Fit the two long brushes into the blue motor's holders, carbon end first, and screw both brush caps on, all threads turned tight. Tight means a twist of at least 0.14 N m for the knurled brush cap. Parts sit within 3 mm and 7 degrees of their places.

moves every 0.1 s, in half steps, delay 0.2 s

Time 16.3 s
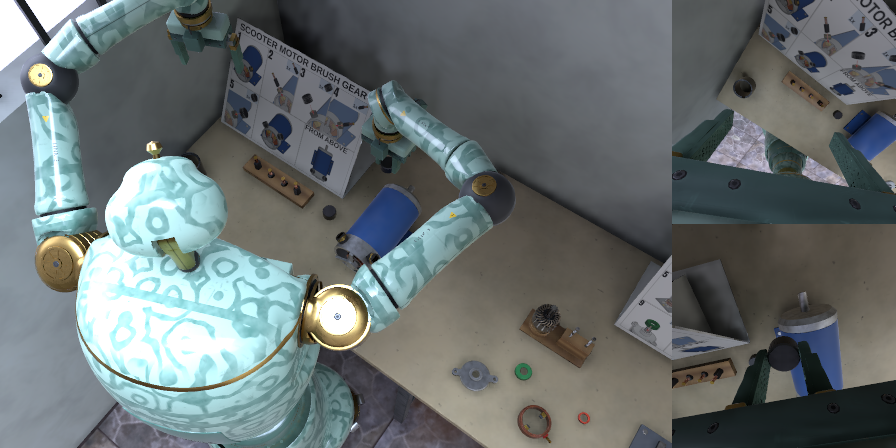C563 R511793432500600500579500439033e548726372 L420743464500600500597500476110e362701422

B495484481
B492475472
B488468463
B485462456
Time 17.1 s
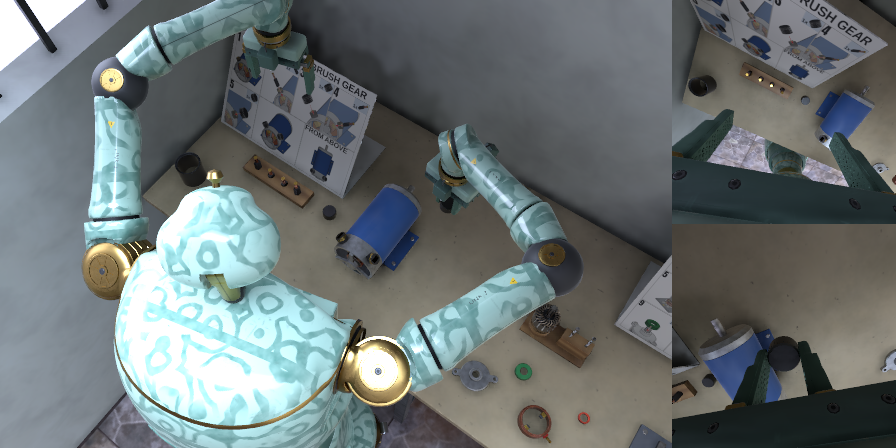C563 R543793406500600500569500428033e570726340 L457743451500600499592500461110e394701418

B483457449
B485460454
B487466461
B490473469
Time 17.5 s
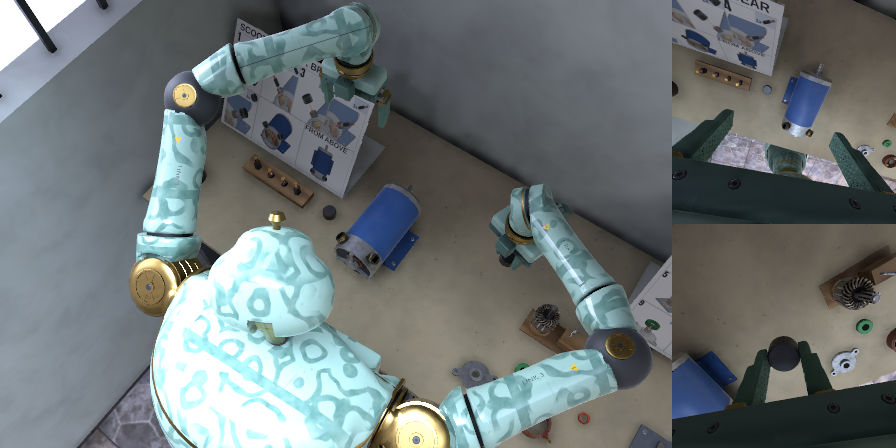C563 R571793374500600500557500418033e588726305 L494743432499600500585500447110e426701409

B493481478
B497490489
hold
hold
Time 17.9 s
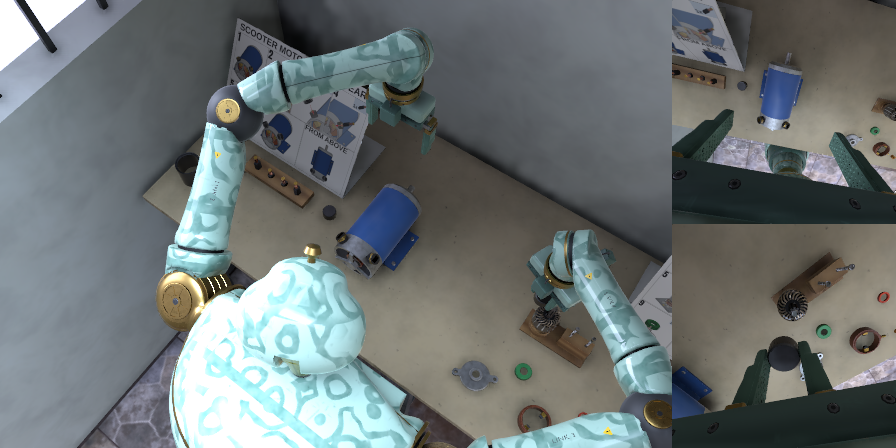C563 R586793352500600500549500413033e596726282 L514743417499600500580501440110e445701401

R498498500
hold
hold
hold
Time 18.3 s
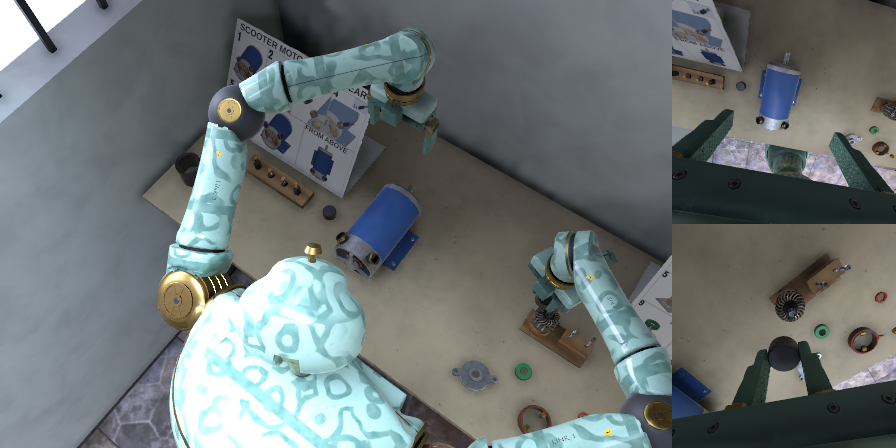C563 R586793351500600500549500413033e596726281 L515743417500600500579500439110e446701401

L496502501500500500460
R505498495 L483512506500500500460
R512498489 L466526514500500500460
R515498486 L448542524500500500460
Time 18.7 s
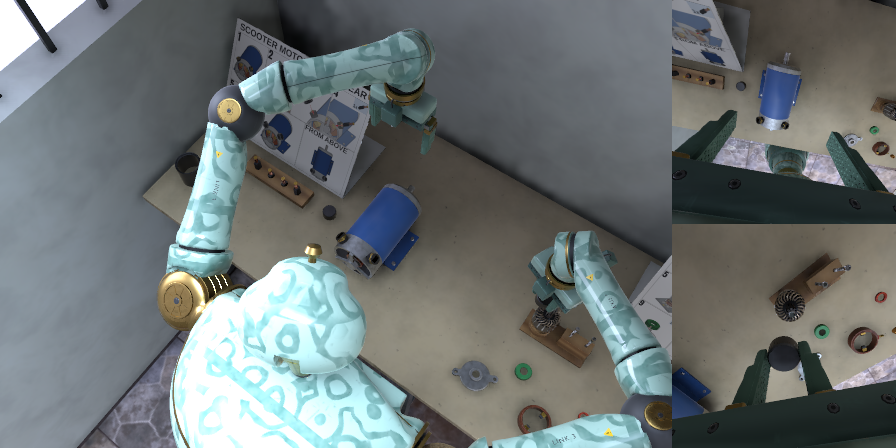C563 R586793351500600500549500413033e596726281 L515744417500600500579500439087e446701401

R519500485 L434552534500500500460
R523500482 L423560538
R525498482 L419562539
R522498481 L417564540
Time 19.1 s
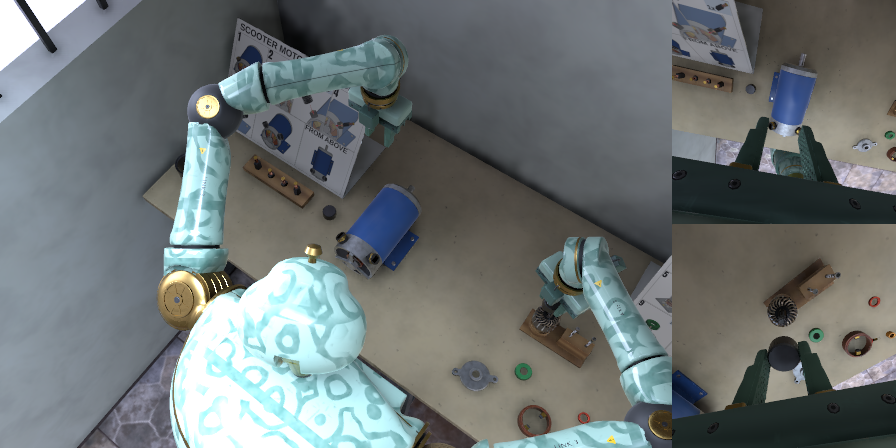C563 R590793348500600500549500413033e597726278 L503754423500600500579500439030e435706406

R522498481 L417564540
R521500483 L415564540500500500500
R517500486 L415564540
R514500489 L415566542
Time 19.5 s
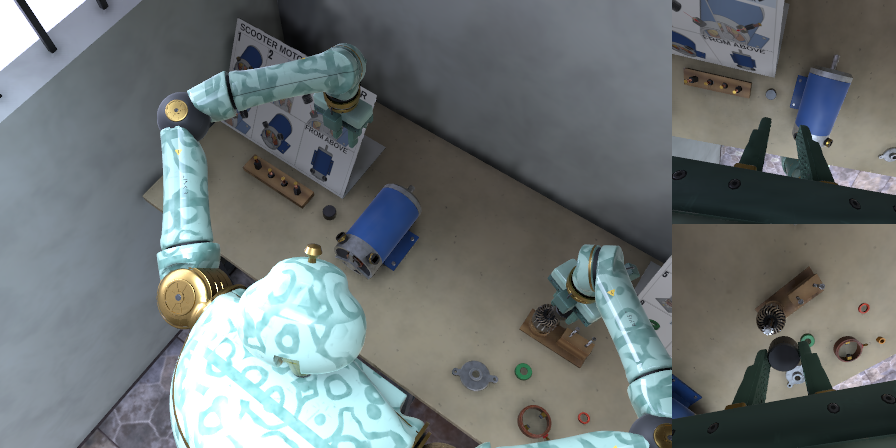C563 R595793344500600500549500413033e598726273 L486767432500600500579500439030e419715410

R512498491 L417566542
R507498494 L417566542
L417566542
L417566542
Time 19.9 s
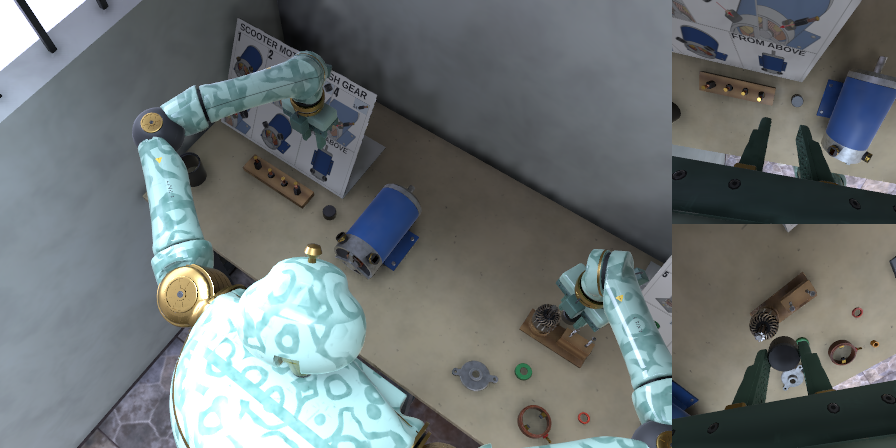C563 R598793342500600500549500413033e598726271 L468782441500600500579500439030e404726410

L417566540
L419568539502498500500
L421568539
L423570538
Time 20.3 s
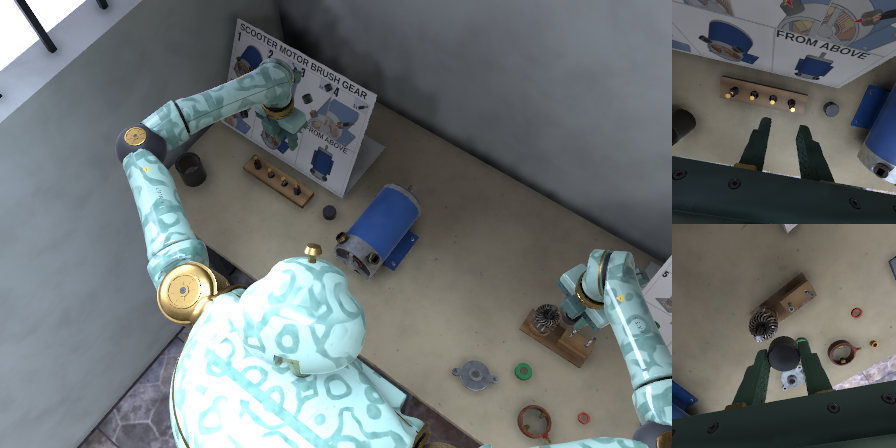C563 R598793342500600500549500413033e598726271 L452794449500600499579500439030e393734408

L427570537
L437566531
L451560526
L467552516
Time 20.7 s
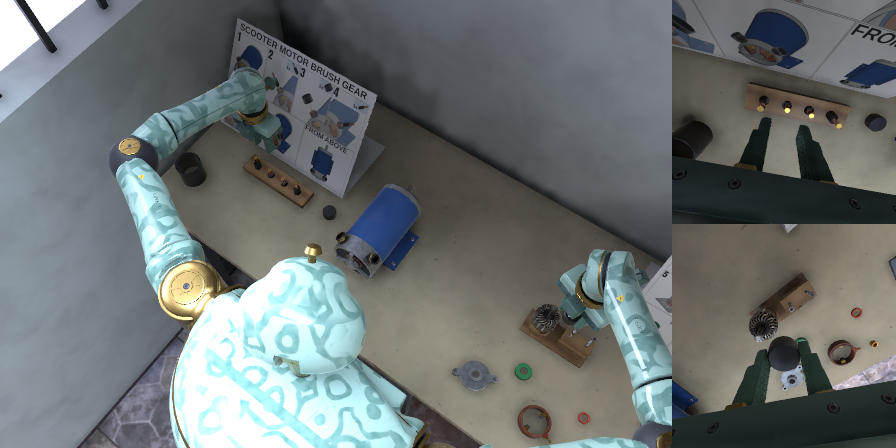C563 R598793342500600500549500413033e598726271 L434811458500600500580500439030e388740405

L483542508
L495524503
Le502496501
hold
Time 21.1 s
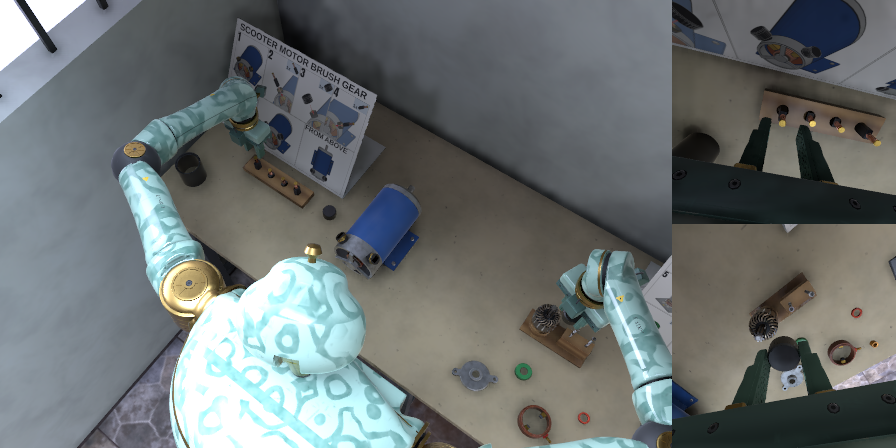C563 R598793342500600500549500413033e598726271 L428821461499600500580500439030e388744405

L502498500500500498500
hold
L500498498
L500498498
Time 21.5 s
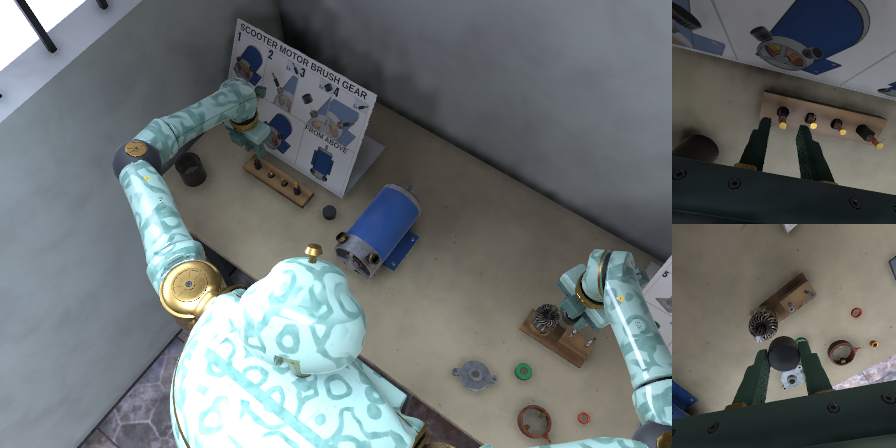C563 R598793342500600500549500413033e598726271 L428822461500600500580500439030e388744405

hold
R501500498
R501500496 L502500500
hold
hold
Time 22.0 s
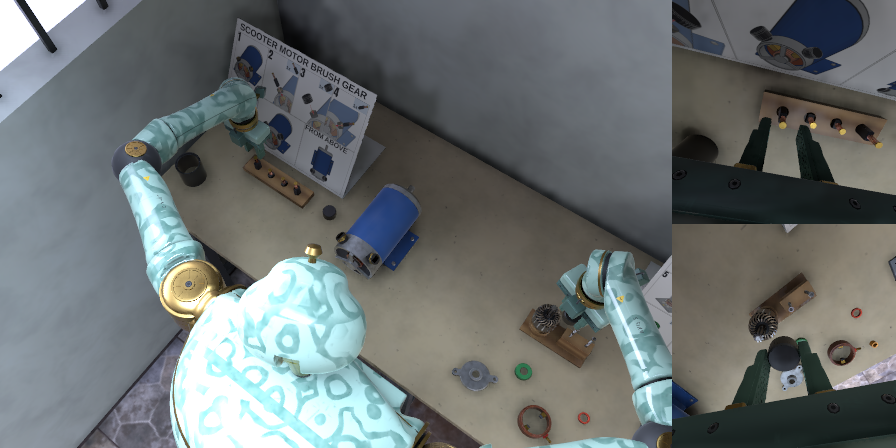C563 R598793342500600500549500413033e598726271 L428822461500600500580500439030e388744405

hold
L495514495500500502500
L492530494
L493540496500500502500
L498540499
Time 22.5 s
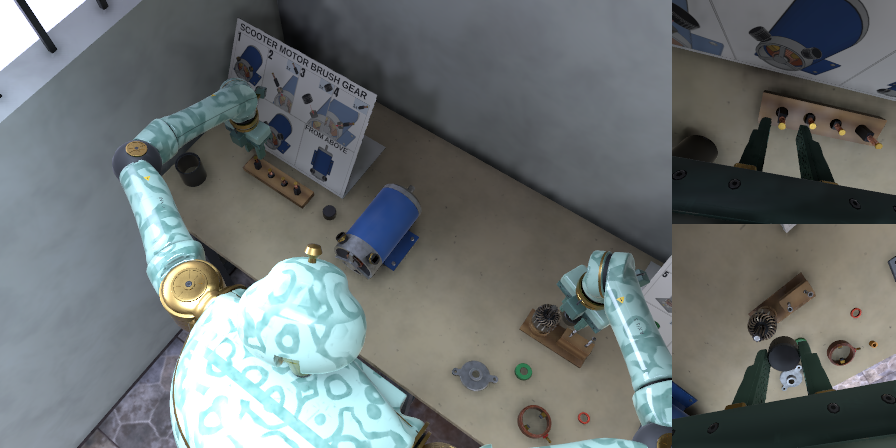C563 R598793342500600500549500413033e598727270 L428823461500600500580500440030e388744405

L500534498
L500526498
L500512500
L500504500
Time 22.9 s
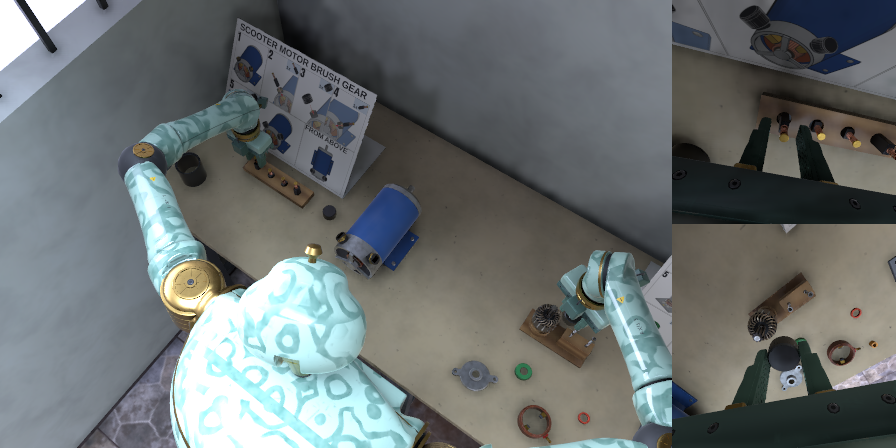C563 R598793342500600500549500413033e598727270 L427832460499600500580501439030e390747406

hold
hold
L500498498500500500470
hold
hold
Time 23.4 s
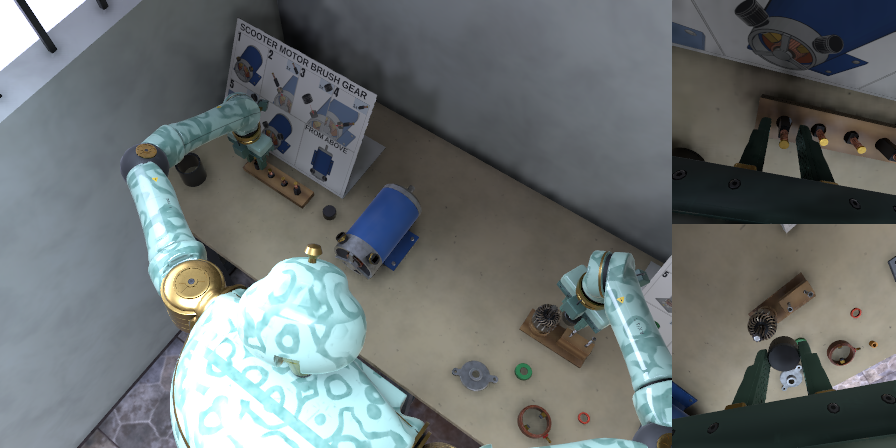C563 R598793342500600500549500413033e598727270 L427834460499600500580501439030e391748406

hold
L500496500
L500482500500500502500
L503466495503500503500
L516454482506500507500
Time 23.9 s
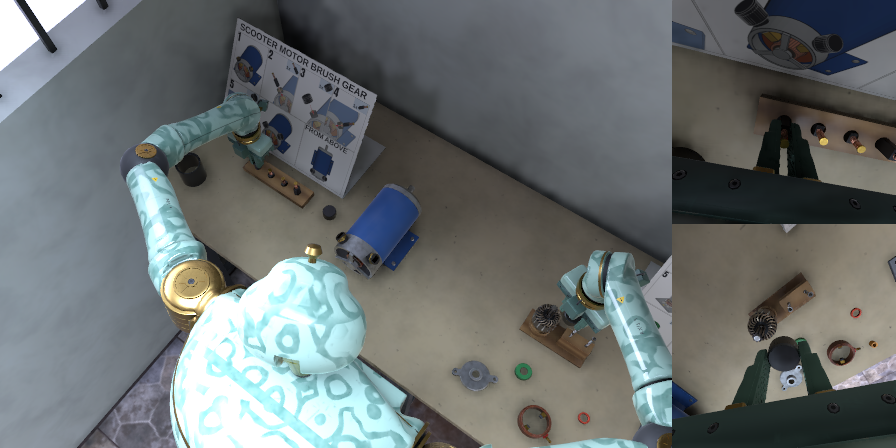C563 R598793342500600500549500413033e598727270 L427833460499600500580501439009e390748406

L533450464509500512500
L549448448509500514500
L561450437509500514500
L567454433509500514500e521476512
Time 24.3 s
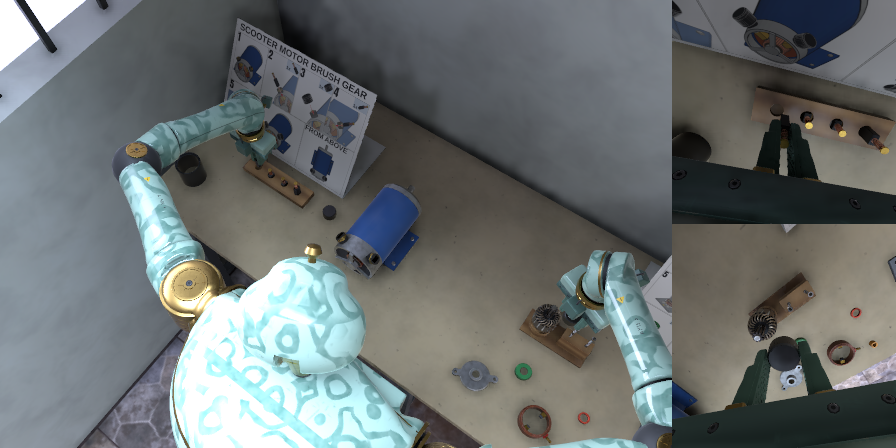C563 R598793342500600500549500413033e598727270 L431825457494600505579508440009e388744405

L568458431507500515500
L570462429507500515500
L571466426509500514500
L571468426509500514500
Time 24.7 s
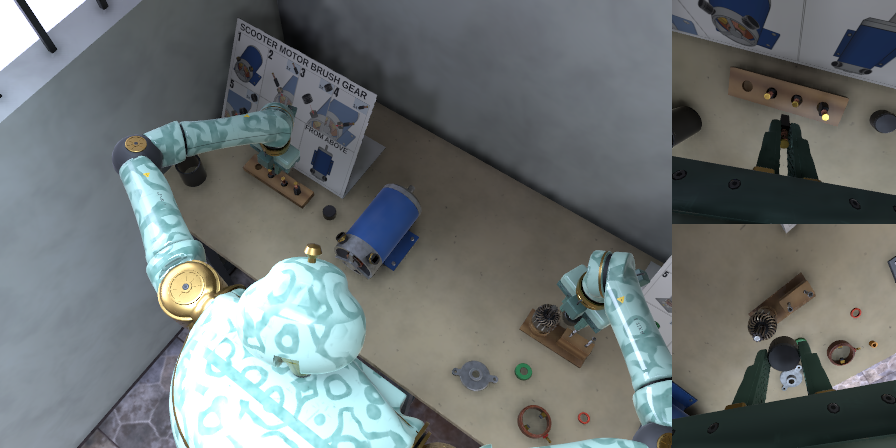C563 R598793342500600500549500413033e598726270 L444815443484598512578520441009e391739406

L571470426507500515500
L573472426507500515500
L573474426509500514500
L573476426509500514500
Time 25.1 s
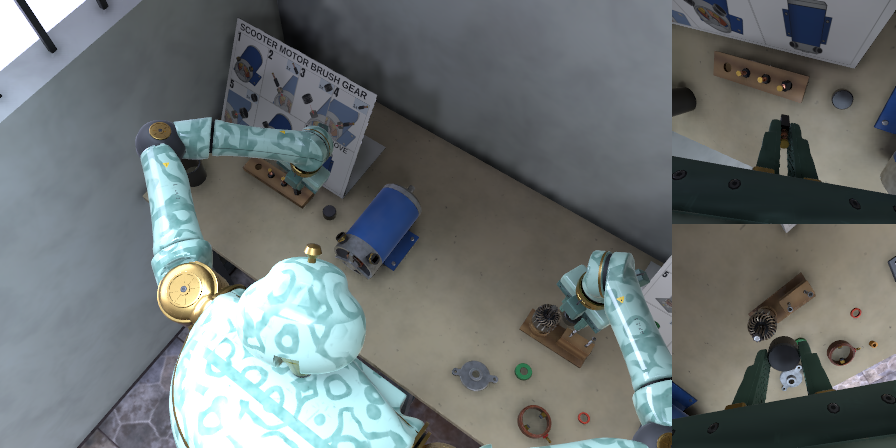C563 R598793342500600500549500413033e598726270 L459808428475595519575532443009e404735411

L573478426509500514500
L573480426509500514500
L573484426509500514500
L575488425509500514500
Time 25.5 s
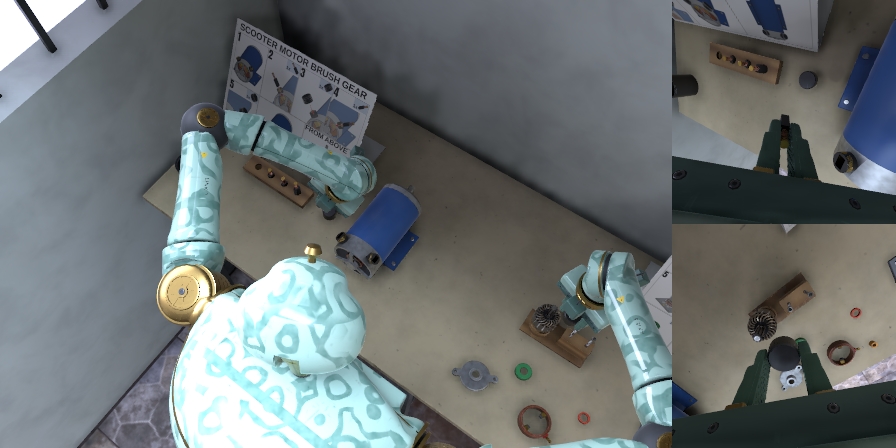C563 R598793342500600500549500413033e598726270 L475803412465590526571544445009e429726413

L575490425509500512500
L573496426509500512500
L572502428509500512500
L567508433509500512500e601512432
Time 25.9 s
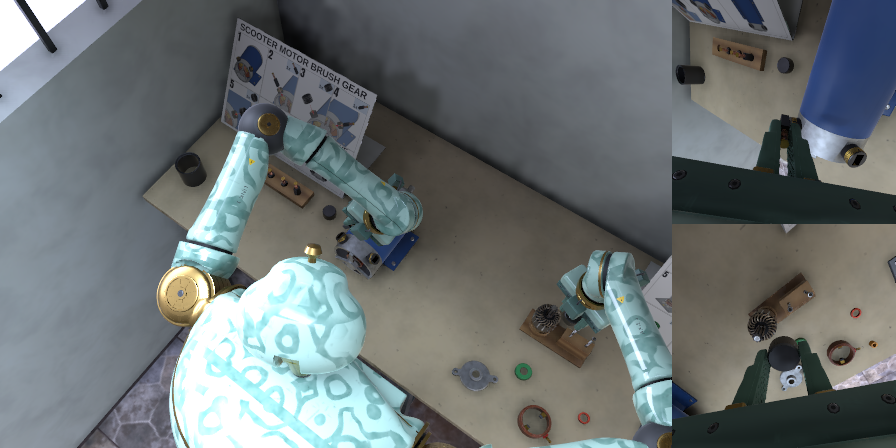C563 R598793342500600500549500413033e598726270 L491800396456583533566555449009e457719405

L556512442509500514500
L543516455511500514500
L533516466511502512500e554528449
L518510479506502507500
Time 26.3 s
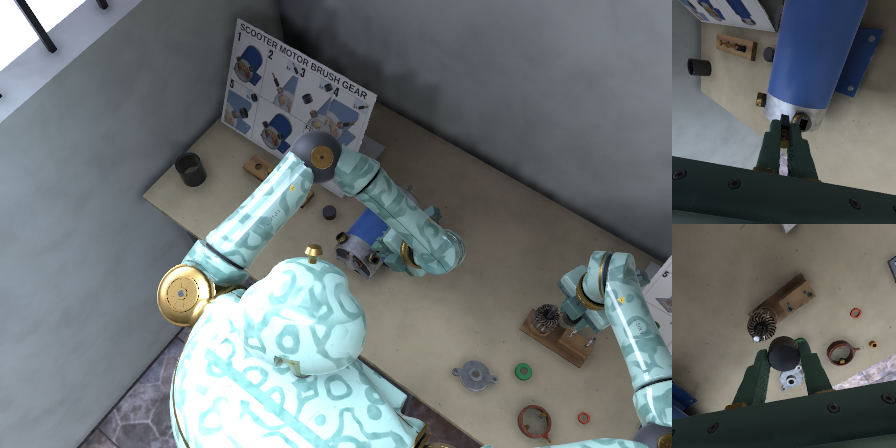C563 R598793342500600500549500413033e598726270 L505802382447576539560565454009e479721389

hold
hold
hold
hold
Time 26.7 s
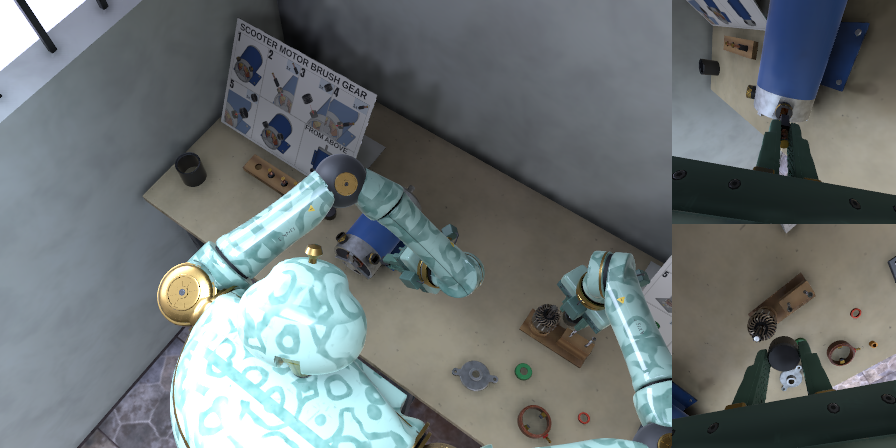C563 R598793342500600500549500413033e598726270 L509804377443570543556571457009e487725382

hold
L498500500
L499500502
hold
hold
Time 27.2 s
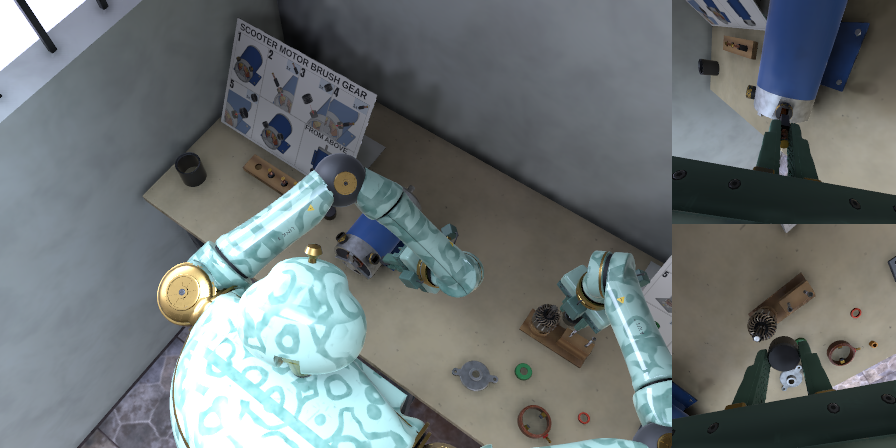C563 R598793342500600500549500413033e598726270 L509804377444571543556571457009e487725382

hold
L492506502
L485514506
L483518508
L487514507
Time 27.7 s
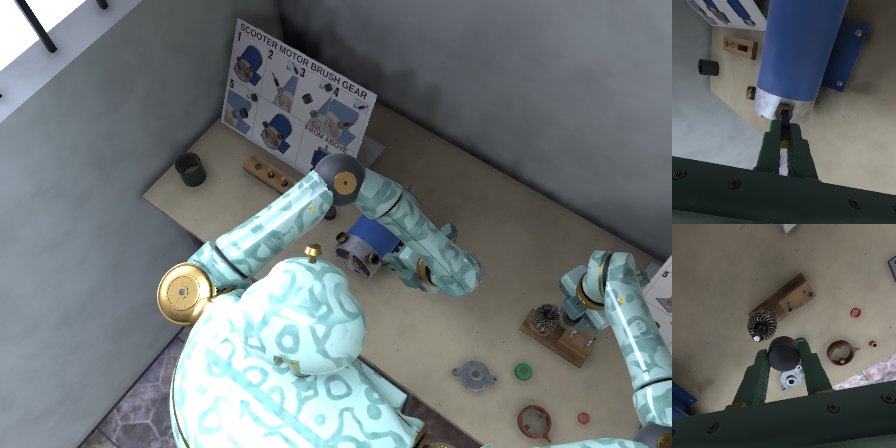C563 R598793342500600500549500413033e598726270 L509804378444571543556571457009e486725383

L489510505
L493508504
L493508506
L495506505
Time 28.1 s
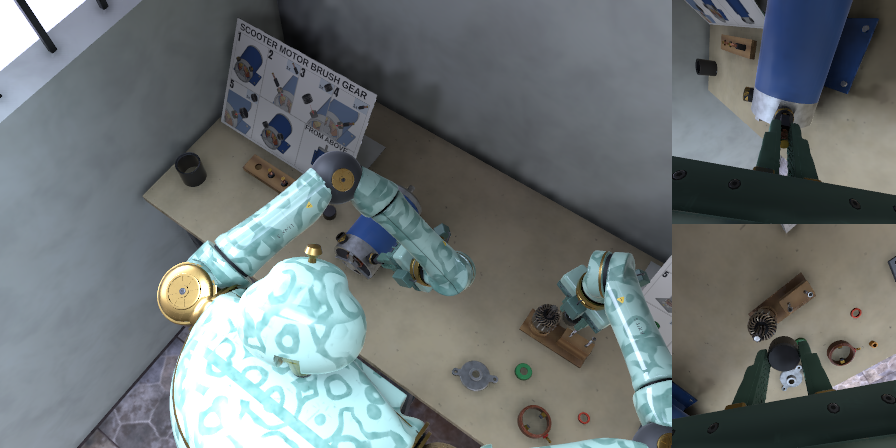C563 R598793342500600500549500413033e598726270 L506808379444571543556571457009e485727385

L497502503
L498500500
hold
hold
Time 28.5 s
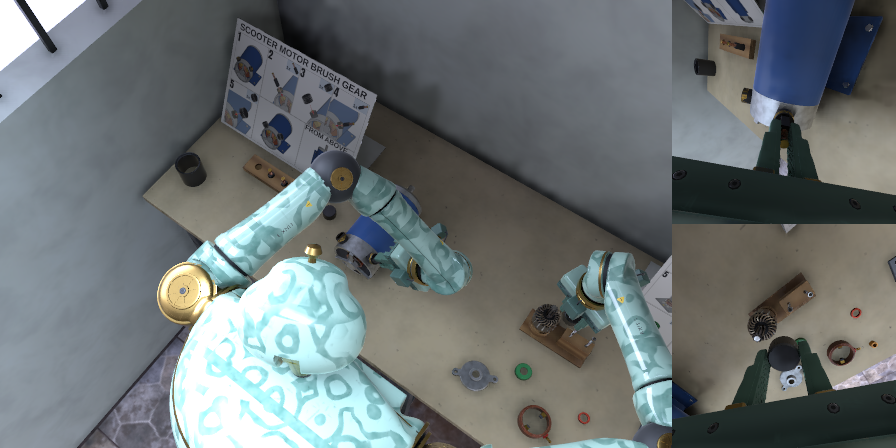C563 R598793342500600500549500413033e598726270 L505809380443571543556571457009e485728386

L495504503
L489510507
L487514507
L487512507
L493508504
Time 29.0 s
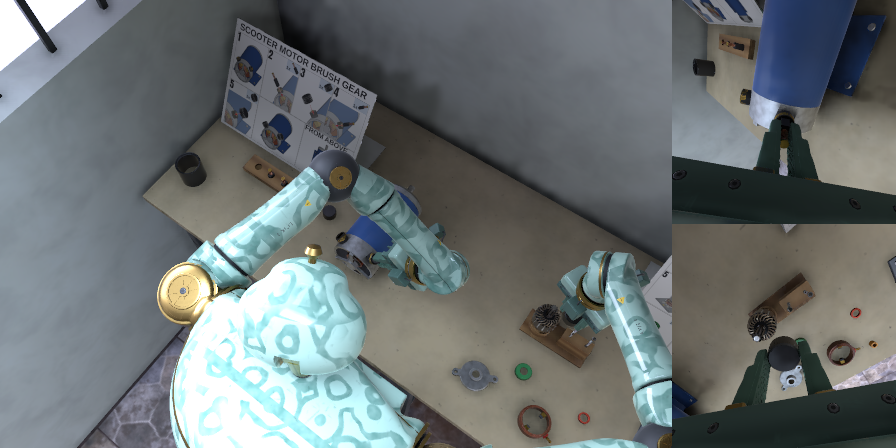C563 R598793342500600500549500413033e598726270 L504811381444571543556571456009e484728387

hold
hold
hold
L500498500500500500521
hold
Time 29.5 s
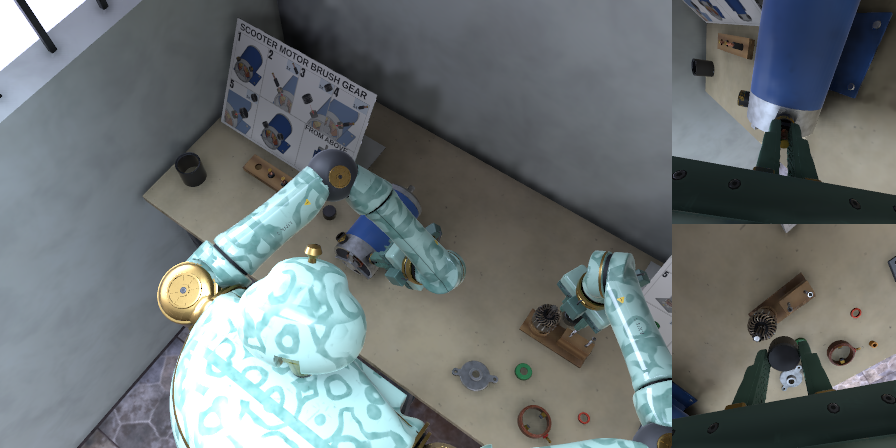C563 R598793342500600500549500413033e598726270 L502812382443571543556571457009e483730388

hold
hold
L505490495
L517476486
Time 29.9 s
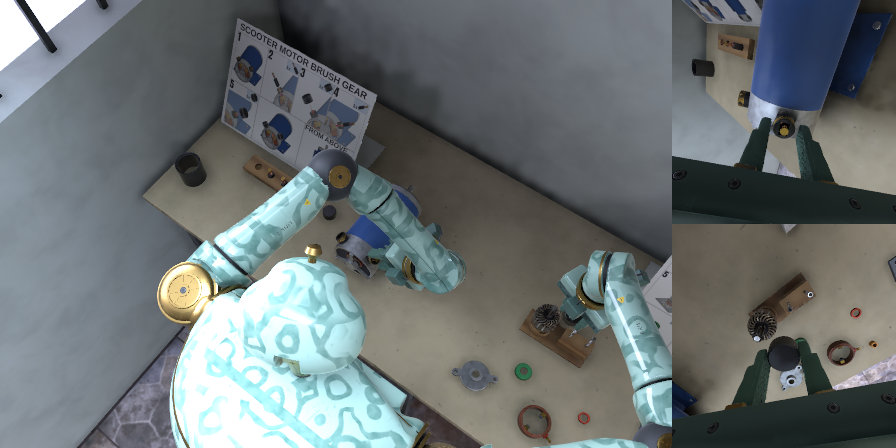C563 R598793342500600500549500413033e598726270 L503812382443571543556571457030e483730388

L516460490497500495500e496474499
L500450508491500490500e467464526
L474454537488500484500e433466556
L447472564488500482500e401480578
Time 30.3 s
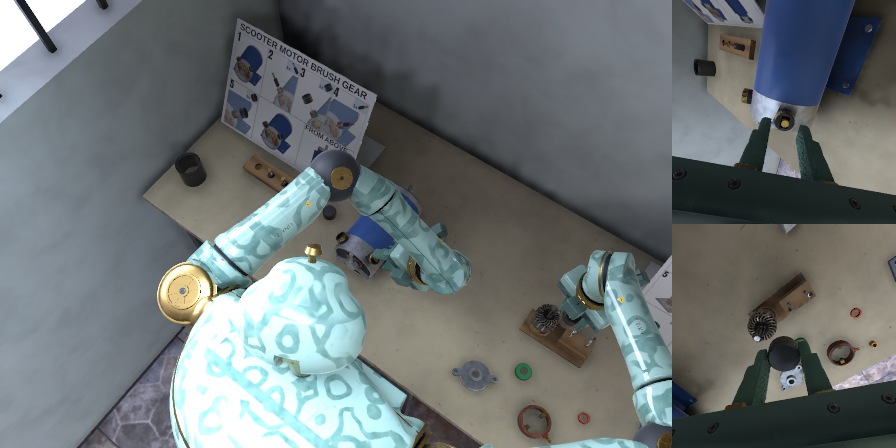C563 R598793342500600500549500413033e598726270 L505809380444571543556570456030e484726386

L430492578485498481500
L426500581485498481500
L426506581485500481500
L426510579485500481500e354534550
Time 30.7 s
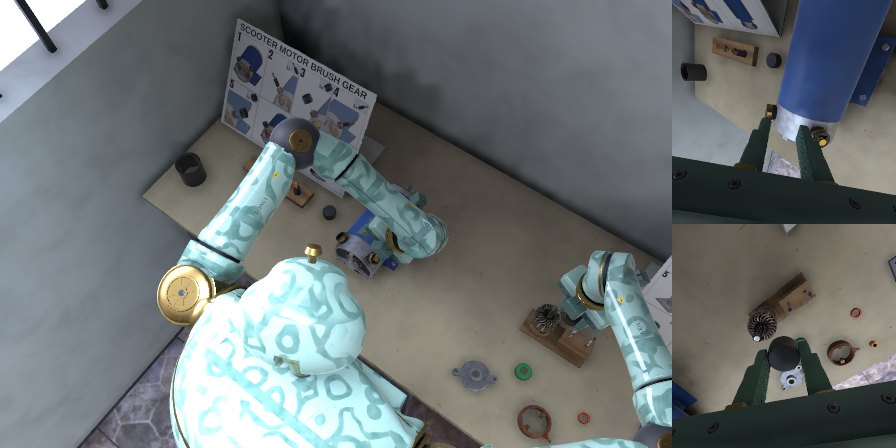C563 R598793342500600500549500413033e598727270 L498801390453580536564559451030e464722402

L426514579485500481500e352542534
L426518581487500480500e358548518
L428522578487500480500e367548504
L429526576485500481500e377544491
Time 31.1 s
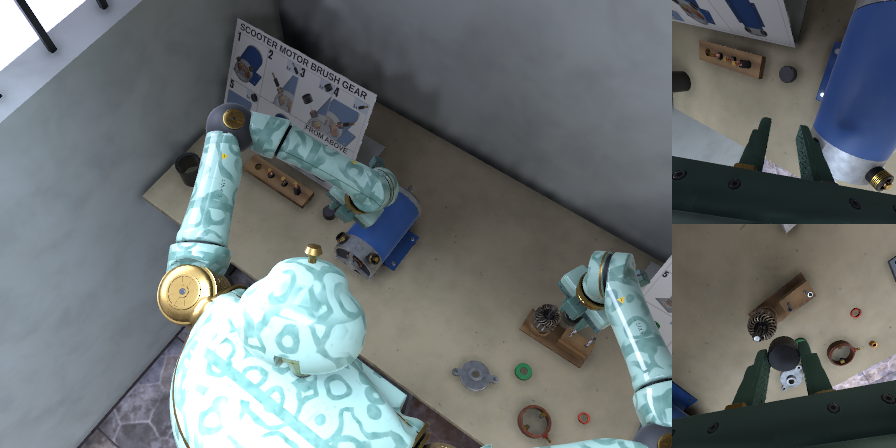C563 R598793342500600500549500413033e598726270 L481803409467591524572541444030e433728413

L430528578485500481500
L431534573487500480500
L438540568487500478500
L448544557487500478500
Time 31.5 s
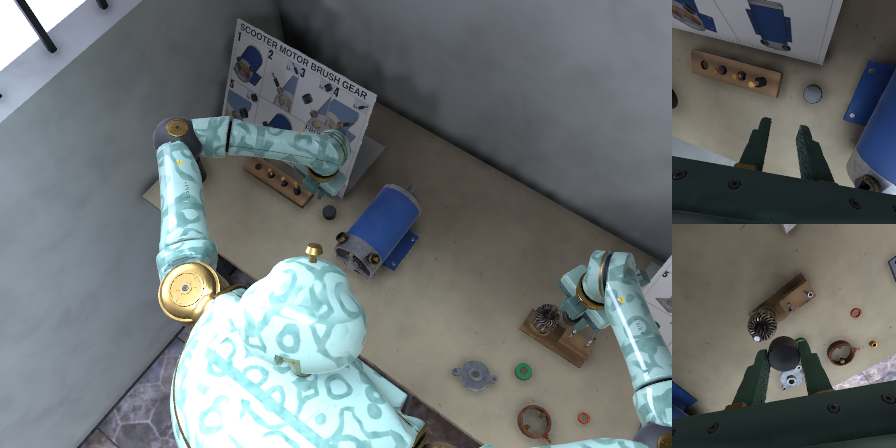C563 R598793342500600500549500413033e598727270 L466809427480597514577524441030e407737412

L462544542487500480500
L479542523490500484500
L492532508493500487500
L500516502
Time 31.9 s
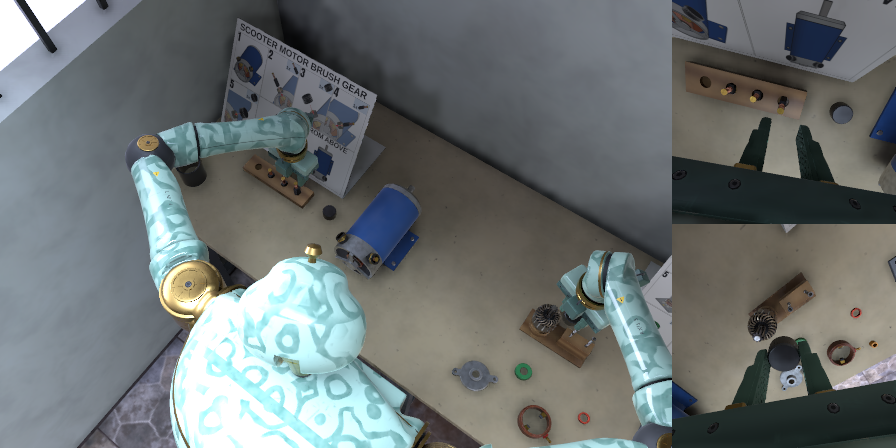C563 R598793342500600500549500413033e598727270 L455817438493600505579509440030e394743408

hold
hold
hold
hold
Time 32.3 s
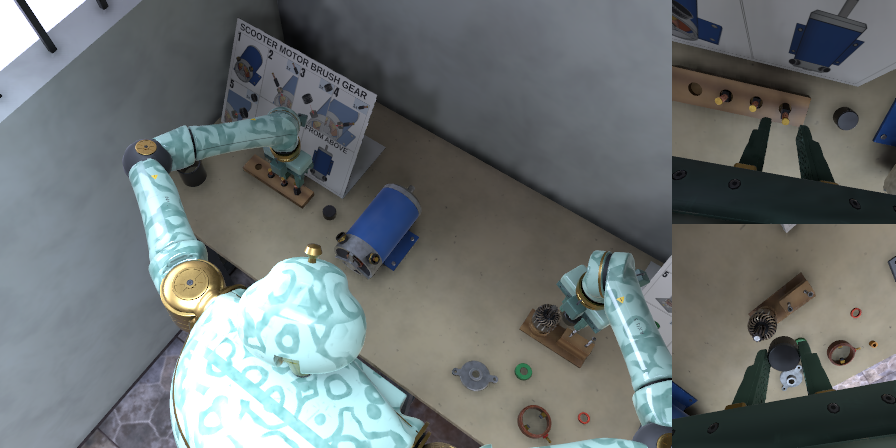C563 R598793342500600500549500413033e598727270 L453823440500600500579500439030e392745407

hold
L501498498
hold
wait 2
L500514500498500500500
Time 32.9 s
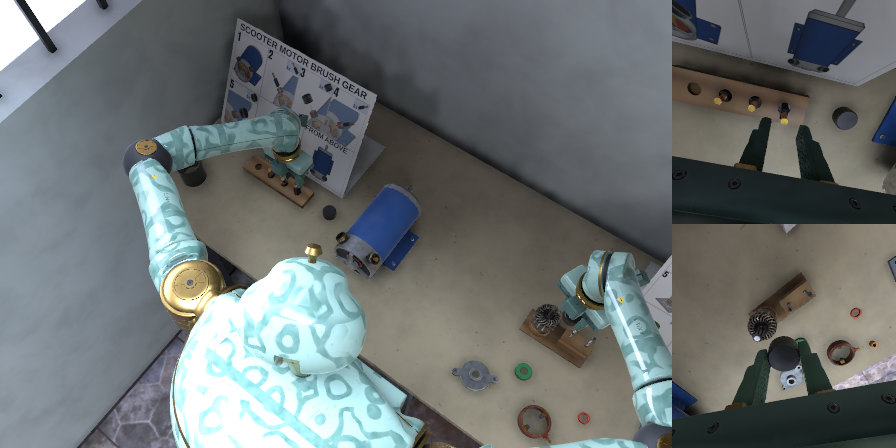C563 R598793342500600500549500413033e598727270 L454822440500600501579500439030e393745407

L502530501
L502540501
L500540500
L500532498
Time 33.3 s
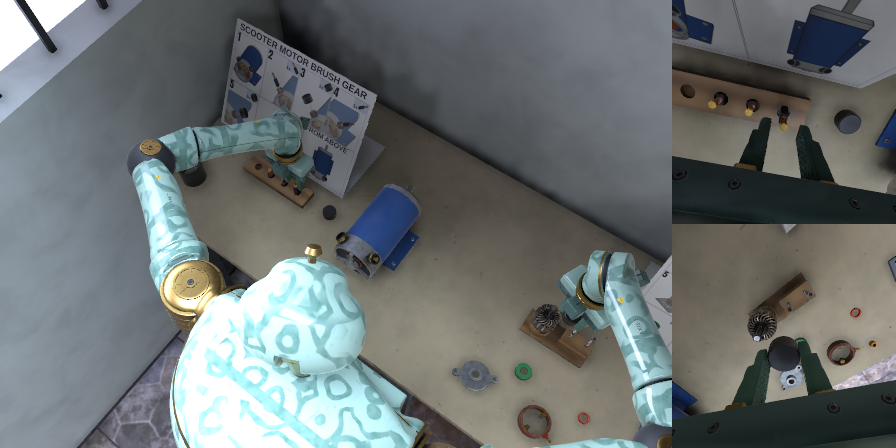C563 R598793342500600500549500413033e598727270 L454827440500600500579500439030e394747408

L500524498
L500512500
hold
hold
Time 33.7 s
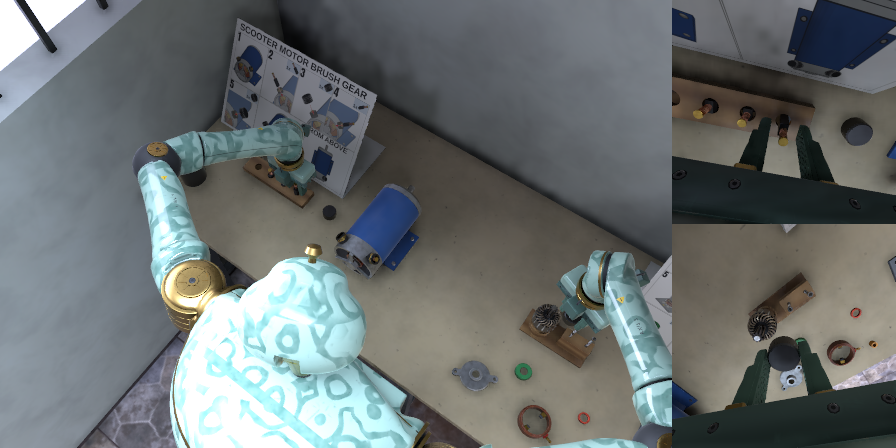C563 R598793342500600500549500413033e598727270 L454833440500600500579500439030e396749408

hold
L498498500500500500470
hold
hold
L500500498
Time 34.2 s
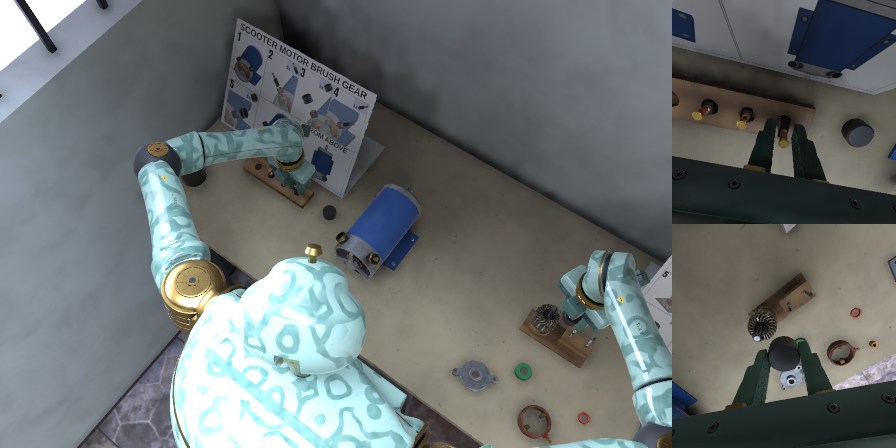C563 R598793342500600500549500413033e598727270 L454833440500600500579500439009e396750408

L500490498
L500474498498500499500
L504458491494500491500
L511446477485500481500
L523440458480500474500
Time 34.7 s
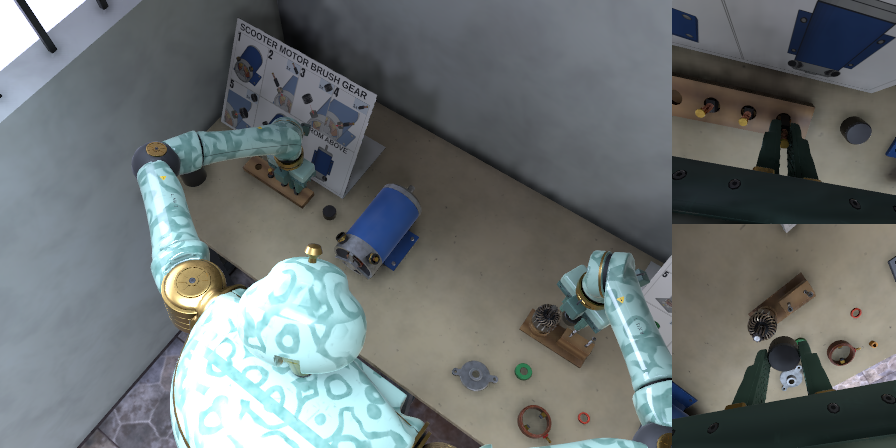C563 R598793342500600500549500413033e598727270 L454831440500600499579499439009e395749408

L536442441479500472500
L545448426479500472500e475484487
L549452419477500472500
L549456417477500470500
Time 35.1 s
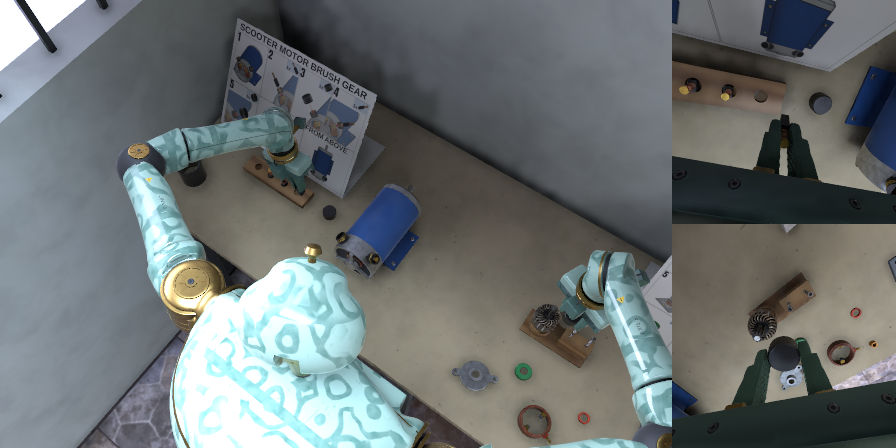C563 R598793342500600500549500413033e598727270 L457821434514598489578482440009e389746405

L549460417477500470500
L544464424477500472500
L540468433477502470500
L533476445477502470500
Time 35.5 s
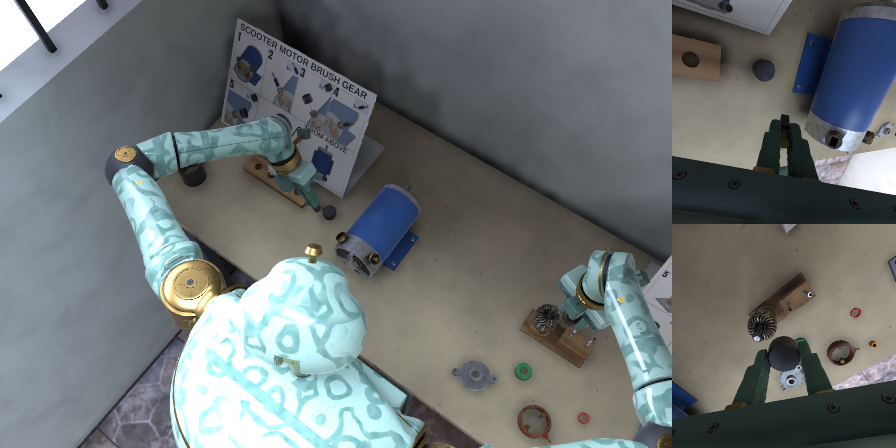C563 R598793342500600500549500413033e598727270 L467811418533591475572458445009e384744403

L525480457477500470500
L514486472482500477500
L506494488
L501498498497500497500
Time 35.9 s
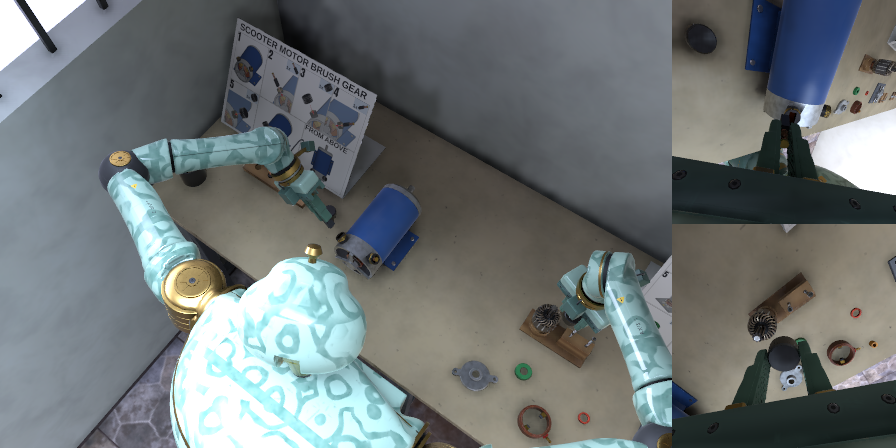C563 R598793342500600500549500413033e598727270 L475805404552575459560434455009e381746401

hold
hold
L503508495
L508514490502498500500
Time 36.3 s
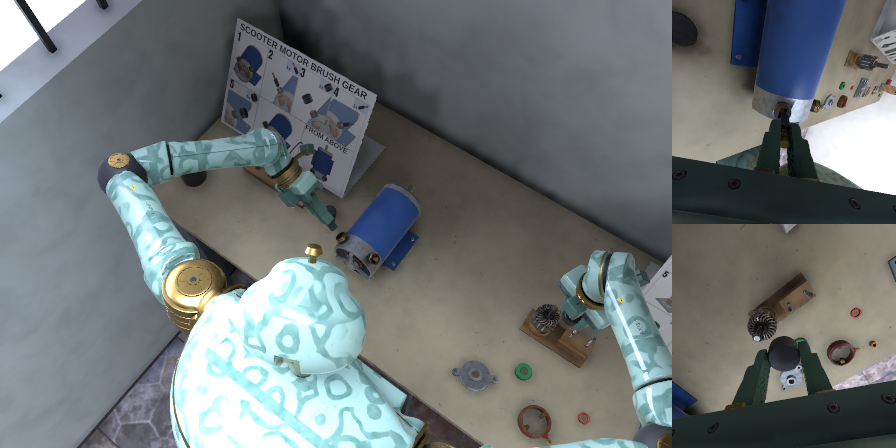C563 R598793342500600500549500413033e598727270 L476804402556571456556429457009e381746400

L512516489
L510514491
L508512492
L507508494
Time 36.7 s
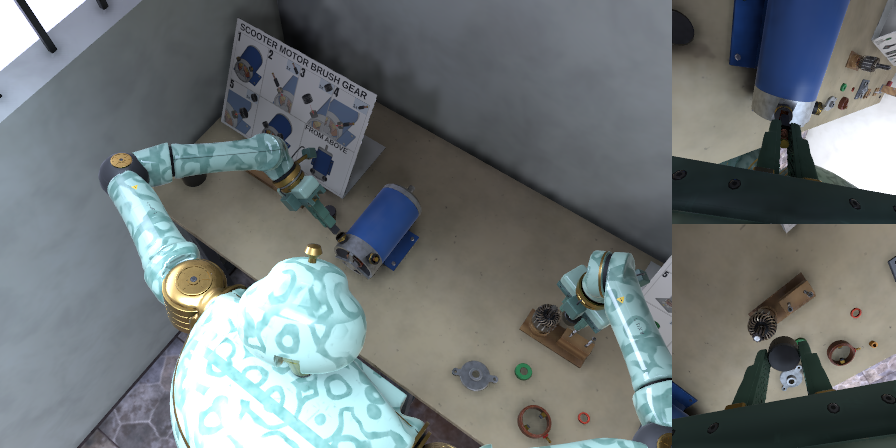C563 R598793342500600500549500413033e598727270 L478807401556571457557429457009e381747401

L505506495
L505506495
hold
hold
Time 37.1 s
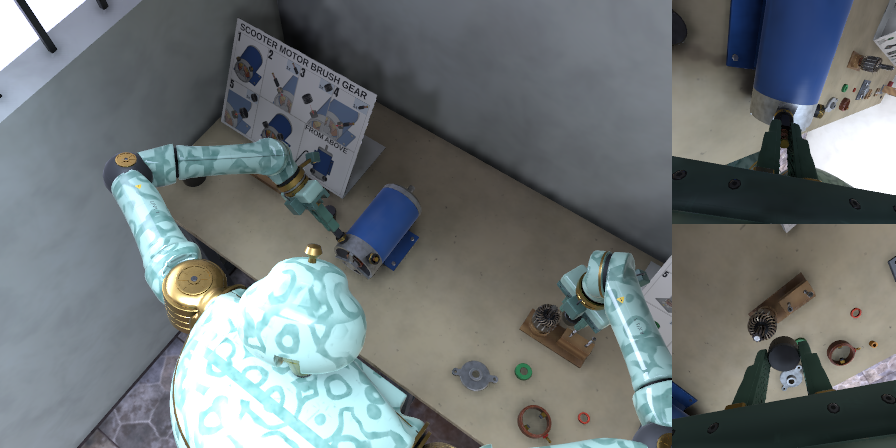C563 R598793342500600500549500413033e598727270 L479809400556571457557429457009e383748402

hold
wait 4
L503504497
L509510494
L510514491
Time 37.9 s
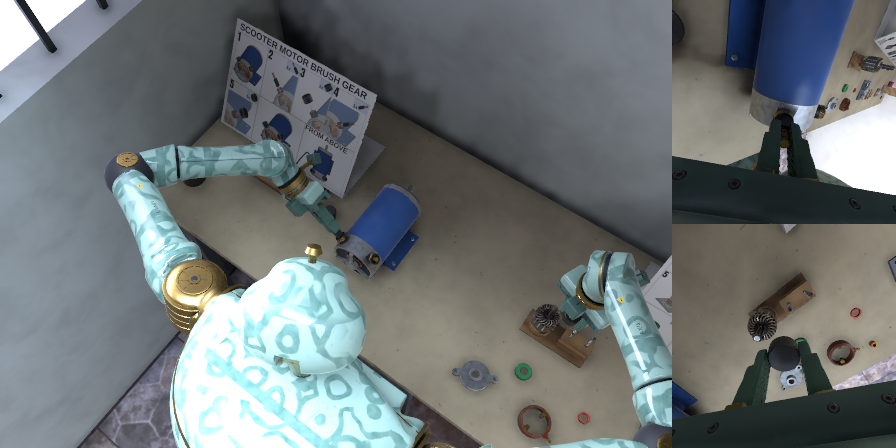C563 R598793342500600500549500413033e598727270 L480809399556571457557429457009e383748402

L510514491
L507508494
hold
hold
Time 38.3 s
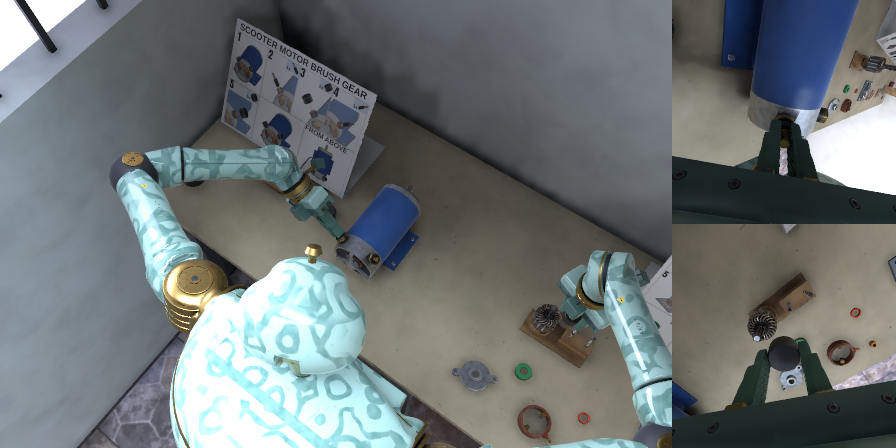C563 R598793342500600500549500413033e598727270 L482812398556571457556429457009e385750403

L500498500500500500540
L500498500500500500540
L500500500500500500540
L498500499500500500512
hold
